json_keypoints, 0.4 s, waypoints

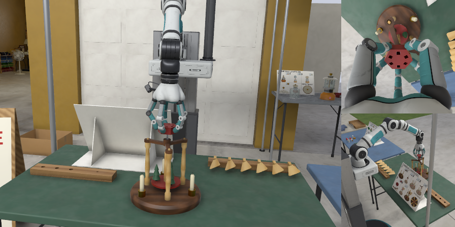R 738 86 257, 0 -1 -100, -4 100 -1, 56, tips 0 -37 146, 36 -11 147, 22 29 146, -20 28 146, -33 -10 147. Base. Camera 1734 235 529, -97 -14 -22, -15 99 3
{"arm": {"points": [738.2, 87.5, 376.6, 739.8, 48.2, 257.1, 736.4, 123.8, 256.2], "thumb": [0.0, -36.6, 146.2], "index": [35.7, -11.3, 146.8], "middle": [21.8, 28.7, 146.0], "ring": [-20.3, 28.3, 146.0], "little": [-32.9, -10.5, 146.7]}, "base": [0.0, 0.0, 0.000]}

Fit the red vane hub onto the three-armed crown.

{"arm": {"points": [738.3, 87.9, 366.9, 739.8, 56.0, 247.3, 737.0, 116.8, 246.5], "thumb": [0.0, -23.0, 141.2], "index": [13.8, -9.1, 138.8], "middle": [12.2, 13.5, 139.2], "ring": [-12.1, 14.4, 140.0], "little": [-13.9, -6.2, 138.7]}, "base": [0.2, 0.2, 0.000]}
